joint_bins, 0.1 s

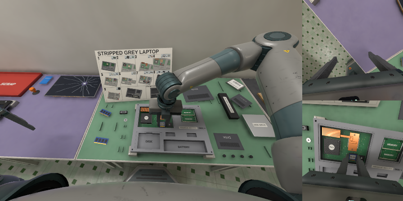R joints 94 21 -103 134 -95 79 -67, 385 -47 50, 0 0 -100, 0 -100 0, 29. L joints 29 127 -54 136 102 -55 76, 253 551 125, 0 0 -100, 87 -50 0, 128. Torso joints 621. Base. Camera 129 4 558, 62 2 -78, 3 -100 0

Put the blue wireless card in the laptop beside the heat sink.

127 129 128 129 127 127 127 87 128 128 128 128 128 128 128 255 128 128 128 128
